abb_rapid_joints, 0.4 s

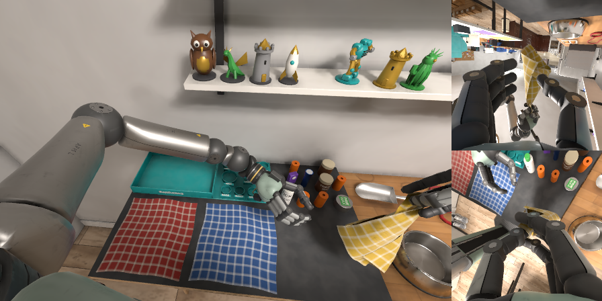R joints 143 72 -112 127 -76 34 -158, 428 -254 341, 16 38 -91, 67 -72 -18, 0, tips 0 -1 143, 23 -8 143, 0 12 150, -23 -6 143. L joints 85 33 -114 97 -2 41 -24, 453 -94 166, -33 -91 -27, 94 -34 -1, 31, tips 0 25 145, 23 -24 147, 0 -23 146, -23 -23 146. Torso joints 790. Base. Camera 133 24 651, 69 22 -69, 31 -95 0
T_ROB_R: MoveAbsJ [142.7,71.5,-112.2,127.2,-76.5,33.8,-157.6], vmax, fine, tool0;
T_ROB_R: g_MoveTo 0.0;
T_ROB_R: Set_thumb [0.0,-1.4,143.2];
T_ROB_R: Set_index [23.0,-7.7,142.6];
T_ROB_R: Set_middle [0.0,12.1,149.8];
T_ROB_R: Set_ring [-23.0,-5.8,142.7];
T_ROB_L: MoveAbsJ [84.9,32.9,-114.2,97.4,-2.2,40.9,-24.5], vmax, fine, tool0;
T_ROB_L: g_MoveTo 30.8;
T_ROB_L: Set_thumb [0.0,25.2,145.0];
T_ROB_L: Set_index [23.0,-23.5,146.6];
T_ROB_L: Set_middle [0.0,-23.3,146.3];
T_ROB_L: Set_ring [-23.0,-23.4,146.5];
Set_torso [789.8];
Set_base [0.0,0.0,0.0];

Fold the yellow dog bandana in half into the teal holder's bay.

T_ROB_R: MoveAbsJ [143.1,71.7,-111.7,127.3,-77.7,36.1,-162.2], vmax, fine, tool0;
T_ROB_R: g_MoveTo 0.2;
T_ROB_R: Set_thumb [0.0,10.7,136.4];
T_ROB_R: Set_index [23.0,-8.4,142.7];
T_ROB_R: Set_middle [0.0,-6.2,142.5];
T_ROB_R: Set_ring [-23.0,-5.3,143.2];
T_ROB_L: MoveAbsJ [86.5,28.4,-114.5,89.0,-3.7,53.3,-26.1], vmax, fine, tool0;
T_ROB_L: Set_thumb [0.0,25.6,144.8];
T_ROB_L: Set_index [23.0,-23.8,146.7];
T_ROB_L: Set_middle [0.0,-24.0,146.7];
T_ROB_L: Set_ring [-23.0,-23.7,146.6];
